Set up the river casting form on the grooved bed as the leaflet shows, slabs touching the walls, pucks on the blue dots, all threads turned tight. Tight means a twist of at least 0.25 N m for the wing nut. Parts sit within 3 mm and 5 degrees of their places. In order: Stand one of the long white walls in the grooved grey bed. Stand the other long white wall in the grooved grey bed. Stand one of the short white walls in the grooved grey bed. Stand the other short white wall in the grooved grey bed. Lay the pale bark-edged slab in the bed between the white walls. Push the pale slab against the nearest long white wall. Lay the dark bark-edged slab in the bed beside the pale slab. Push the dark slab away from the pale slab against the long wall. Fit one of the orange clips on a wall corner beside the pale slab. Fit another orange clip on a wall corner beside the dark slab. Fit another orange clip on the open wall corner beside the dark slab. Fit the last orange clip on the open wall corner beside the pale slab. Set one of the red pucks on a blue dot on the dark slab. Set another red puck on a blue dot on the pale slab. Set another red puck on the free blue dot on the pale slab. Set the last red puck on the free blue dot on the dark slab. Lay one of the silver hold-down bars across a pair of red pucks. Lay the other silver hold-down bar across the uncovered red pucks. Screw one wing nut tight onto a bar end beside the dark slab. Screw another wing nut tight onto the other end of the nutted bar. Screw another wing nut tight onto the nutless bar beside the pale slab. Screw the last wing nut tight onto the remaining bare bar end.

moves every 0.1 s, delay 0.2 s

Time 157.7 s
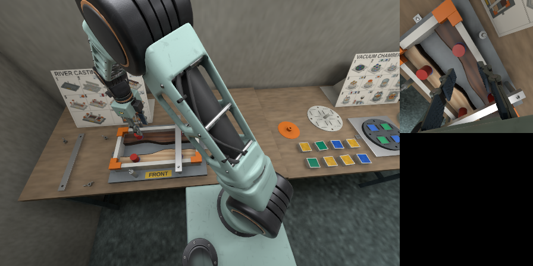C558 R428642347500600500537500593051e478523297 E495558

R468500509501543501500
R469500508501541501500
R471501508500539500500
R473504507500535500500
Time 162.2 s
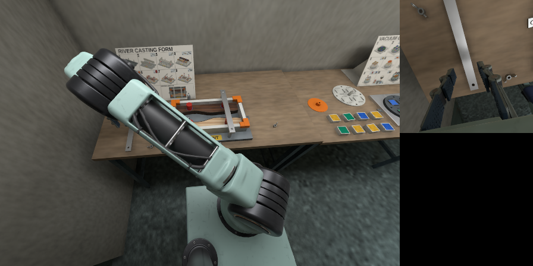C558 R403655360500600500599500511051e459552304 E495558

R498529512
R499522504
R500512501
R500504500
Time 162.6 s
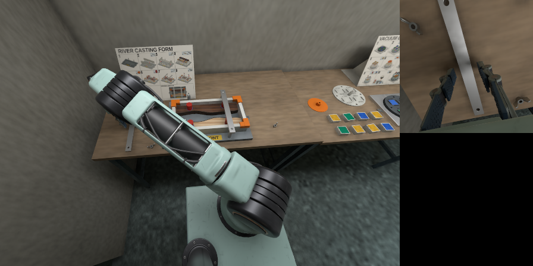C558 R403668368500600500599500511051e458563310 E495558

hold
hold
hold
R500500500500500500460
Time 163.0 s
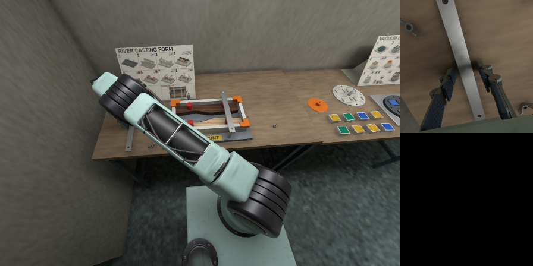C558 R403671368500600500599500511051e458565310 E495558

R500500500500500500460
R500500500500500500460
R500500500500500500462
hold
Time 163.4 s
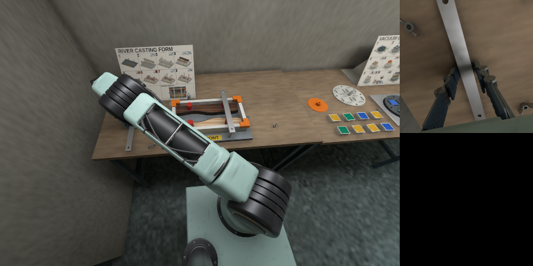C558 R402671368500600500599500511028e458565310 E495558

hold
R500498500
R501491500
R504482501
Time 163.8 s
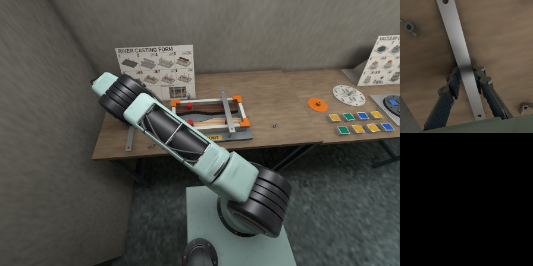C558 R402671368500600500599500511027e458565310 E495558

R517474502
R531472504
R543474506
R550478507
